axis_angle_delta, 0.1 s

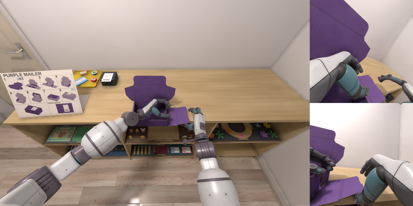R 597 -216 46, 73 23 -64, 67 -37 64, 71, tips 21 12 153, 29 104 154, 6 103 155. L 628 -79 78, -4 -91 -41, -98 12 -17, 53, tips 26 -22 153, 30 -94 154, 7 -98 155. Base. Head 0 48. Camera 125 1 712, 67 0 -75, 0 -100 0

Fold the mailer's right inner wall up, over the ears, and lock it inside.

right position: 0.6 0.8 3.2; rotation: 0.92 0.39 0.03 13.6; gripper: 7.0; thumb: 0.1 0.1 0.0; middle: 0.0 0.1 -0.1
left position: 0.0 -0.1 -0.8; rotation: 0.33 0.38 -0.86 0.2; gripper: 5.4; thumb: -0.5 0.1 0.0; index: 0.0 -0.2 0.0; middle: -0.1 0.1 0.0
base: 0.0 0.0 0.0
